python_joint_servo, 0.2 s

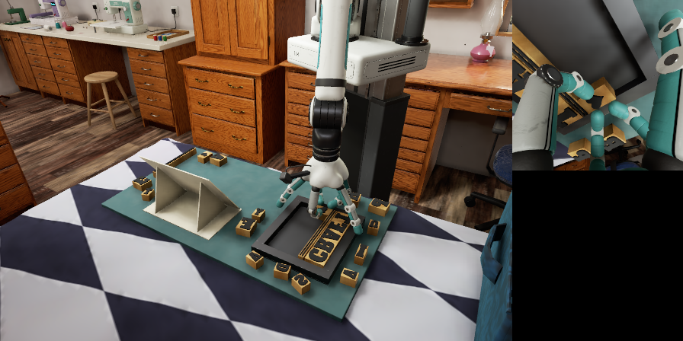R joints -48 48 112 2 19 -161, 374 350 34, 0 2 -100, -90 -44 -1, 28, tips 0 -21 133, 100 -33 139, 13 17 133, -13 18 133, -100 -33 140. Torso joints 741. Base. Camera 847 866 567, -42 -74 -52, -86 51 -4
arm.servo_j([-0.831, 0.846, 1.949, 0.041, 0.332, -2.803])
arm.gripper.move(0.028)
arm.move_thumb(0.000, -0.021, 0.133)
arm.move_index(0.100, -0.033, 0.139)
arm.move_middle(0.013, 0.017, 0.133)
arm.move_ring(-0.013, 0.018, 0.133)
arm.move_little(-0.100, -0.033, 0.140)
torso.move(0.741)
base.move(0.000, 0.000, 0.000)

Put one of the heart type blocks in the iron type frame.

arm.servo_j([-0.837, 0.849, 1.949, 0.041, 0.328, -2.797])
arm.gripper.move(0.029)
arm.move_thumb(0.000, -0.022, 0.133)
arm.move_middle(0.013, 0.018, 0.133)
arm.move_ring(-0.013, 0.019, 0.133)
